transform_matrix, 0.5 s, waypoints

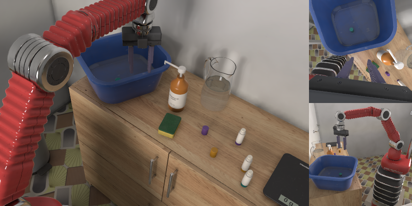R 514 -405 216, 1 0 -100, 0 -100 0, 54. Camera -373 -304 931, 70 -13 -71, -12 -99 6
matrix: 1.000 -0.001 0.014 0.514 -0.001 -1.000 0.000 -0.405 0.014 0.000 -1.000 0.216; gripper: 0.054

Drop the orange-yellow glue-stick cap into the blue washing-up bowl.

matrix: 1.000 -0.001 0.008 0.418 -0.001 -1.000 -0.002 -0.483 0.008 0.002 -1.000 0.207
